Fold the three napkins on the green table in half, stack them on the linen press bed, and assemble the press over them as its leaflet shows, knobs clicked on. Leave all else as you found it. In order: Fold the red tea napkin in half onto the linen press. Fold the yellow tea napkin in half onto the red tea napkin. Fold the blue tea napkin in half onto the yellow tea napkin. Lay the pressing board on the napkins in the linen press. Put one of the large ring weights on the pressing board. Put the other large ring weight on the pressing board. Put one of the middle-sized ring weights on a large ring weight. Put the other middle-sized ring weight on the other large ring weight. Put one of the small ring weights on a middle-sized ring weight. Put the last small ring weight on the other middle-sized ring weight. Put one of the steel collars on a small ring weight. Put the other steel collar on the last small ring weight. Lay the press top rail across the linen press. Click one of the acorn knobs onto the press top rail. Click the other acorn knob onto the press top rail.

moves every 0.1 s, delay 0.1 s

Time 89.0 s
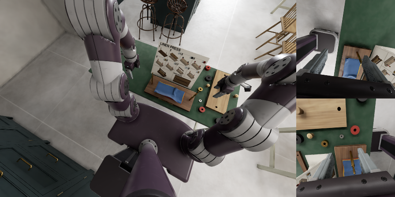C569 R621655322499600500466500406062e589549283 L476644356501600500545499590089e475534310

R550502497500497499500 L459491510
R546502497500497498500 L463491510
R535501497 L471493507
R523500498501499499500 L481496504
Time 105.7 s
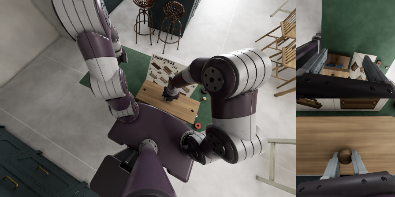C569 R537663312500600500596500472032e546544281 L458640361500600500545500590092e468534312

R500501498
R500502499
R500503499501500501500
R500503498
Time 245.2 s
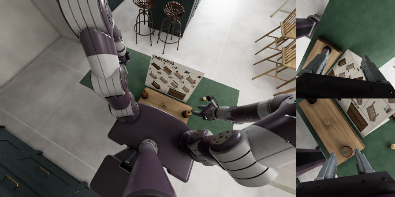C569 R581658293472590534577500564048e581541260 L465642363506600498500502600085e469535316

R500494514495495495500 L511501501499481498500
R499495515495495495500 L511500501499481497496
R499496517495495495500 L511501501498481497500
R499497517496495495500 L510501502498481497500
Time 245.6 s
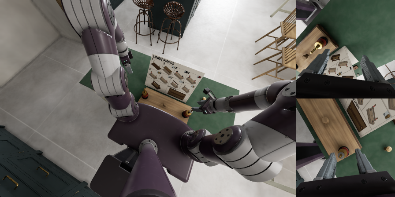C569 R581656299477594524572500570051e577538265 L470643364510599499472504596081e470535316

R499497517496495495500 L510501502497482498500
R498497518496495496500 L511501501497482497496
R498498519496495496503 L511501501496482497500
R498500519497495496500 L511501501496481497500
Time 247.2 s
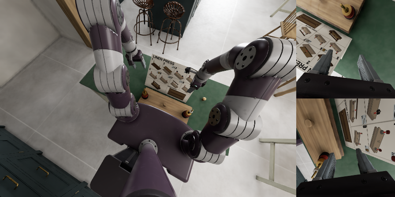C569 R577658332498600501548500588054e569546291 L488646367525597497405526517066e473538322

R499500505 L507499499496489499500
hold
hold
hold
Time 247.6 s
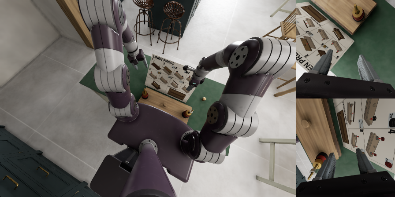C569 R577659335500600499545500589054e568547293 L491646367528596496404528499066e474539323

hold
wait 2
R501500498
hold
hold
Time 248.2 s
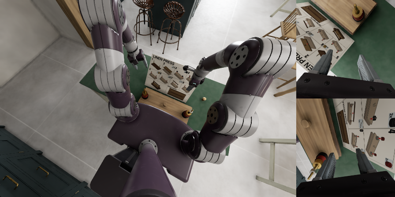C569 R577659335500600500545500589054e568547293 L491646367528596496404528500066e474539323

hold
R500498499500499501500 L505500499498493499497
L509500499496485498496
R500498499 L511500500494482498500
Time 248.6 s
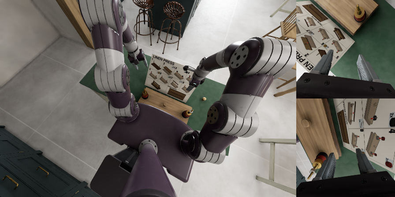C569 R577658335500600500545501589054e568547293 L492646367529596496404529493062e474539323

L512500500494482498500
L512501500494482498500
L511501499494482498496
L511500499494481498500
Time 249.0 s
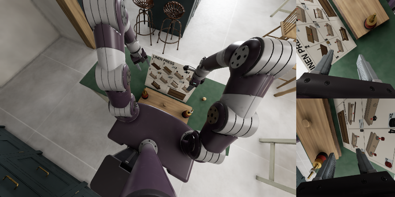C569 R577658335500600500545501589054e568547293 L497647367532595495411529465058e475539324

L511500500494482497500
L511500500494482497500
L511500499493482498496
L511500499492482498500
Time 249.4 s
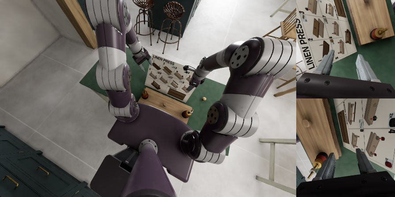C569 R577658335500600500545501589054e568547293 L501648368536593496424527441054e476540326

L512500499492483498500
L511500499492483498500
L511500499492483498496
L511499499492483498500
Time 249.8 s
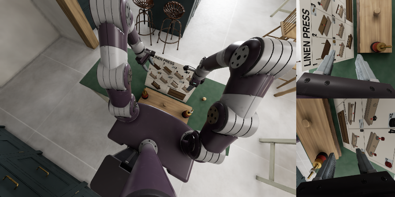C569 R577658335500600500545501589054e568547293 L506648368540592494443520420050e478541327

L511499499492483498500
L511500499492483498500
L511500499492483498496
L511500500493483498500
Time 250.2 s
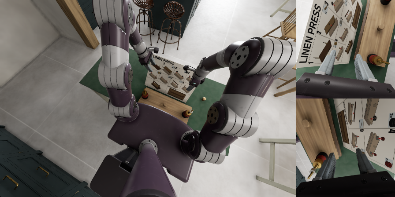C569 R577658335500600500545501589054e568547293 L511648368543590494465510407046e479542328

L511500500493484498500
L508500499494487499500
L506499499495490499500
hold
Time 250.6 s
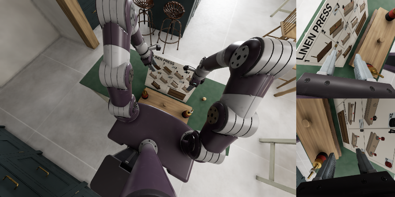C569 R577658335500600500545501589054e568547293 L514649368546589495486502401046e481542329

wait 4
L500499498
hold
hold
hold
R500497499 L501497498
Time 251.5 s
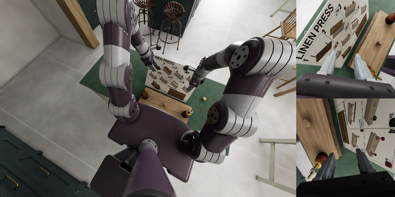C569 R577658335500600500545501589054e568547293 L515649368547588495488500401046e481542329

R500491499e500492500 L501491498e501491501
R500483499e500483501 L500483499e501482502
R500476499e500476501 L500476499e500477501
R500472498e500474498 L500472499e500475498
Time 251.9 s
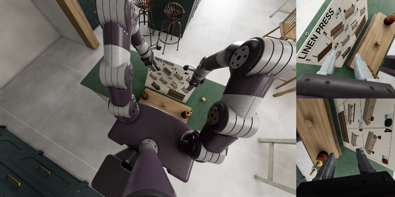C569 R577658335500600500545501589054e568548292 L515649368547588495488500401046e481544329

R500471498e500474497 L500470499e500474497
R500474499e500476499 L500474498e500476500
R500477499e500478501 L500477499e500477501
R500481499e501480503 L500481499e501480504
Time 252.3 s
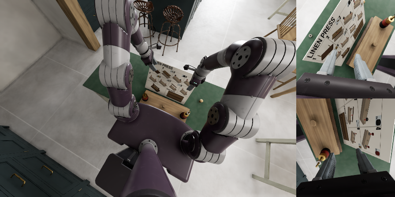C569 R577657335500600500545501589054e568547292 L515647368547588495488500401046e481543328

R500488499e501486504 L500488499e501486504
hold
hold
hold
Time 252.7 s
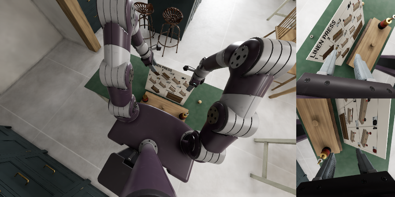C569 R577659335500600500545501589054e568547293 L515649368547588495488500401046e481543329

hold
hold
B503502500
B511506500
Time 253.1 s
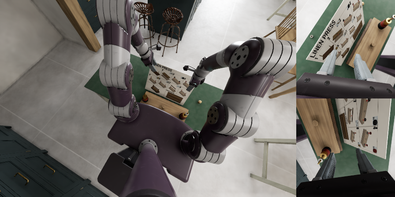C569 R577658335500600500545501589054e568547293 L515649368547588495488500401046e481542329

B523513500
B534520500
B544526501
B551529501
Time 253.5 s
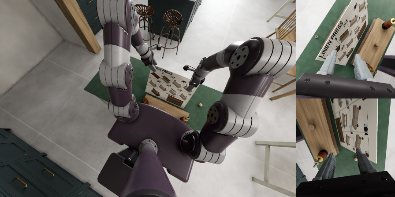C568 R577658336499600500545500589054e568547293 L515648369547588495488501401046e481543329

B556532501
B555532501
B554531501
B549527500
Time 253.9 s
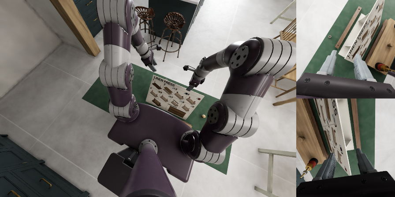C569 R577659335499600499545501589054e568547289 L515649368547588494488500401046e481543325

B542524500
R501499497 B531518500
B519511500
hold
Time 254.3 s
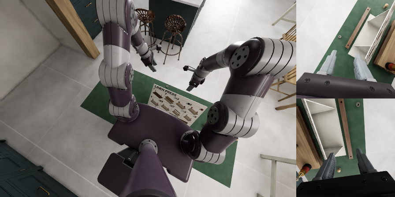C569 R577659334500600499545501589054e568547289 L515649366547588494488500401046e481542325

hold
hold
hold
hold
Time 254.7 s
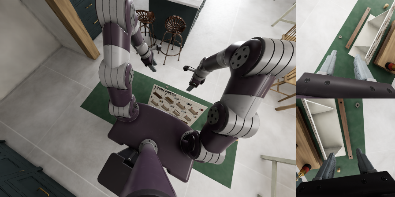C568 R577658335500600500545500589054e568547294 L515648368547588495488501401046e481542330

hold
hold
hold
hold
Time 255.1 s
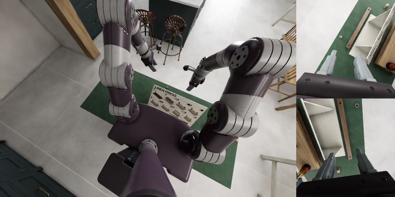C569 R577659335500600499545501589054e568547292 L515649368547588494488500401046e481543328

hold
R501503501 L505508501
R502508503 L509518503
R503513505 L514529504
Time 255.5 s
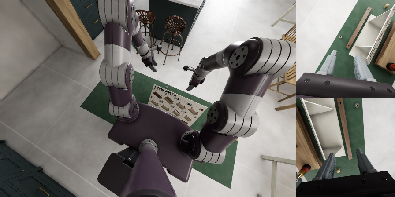C569 R577659336500600500545501589054e568547294 L516651369547588495488500401046e481543330

R504516505 L518535505
R504519505 L520537504
R503523503 L521537503
R501530502 L521536502
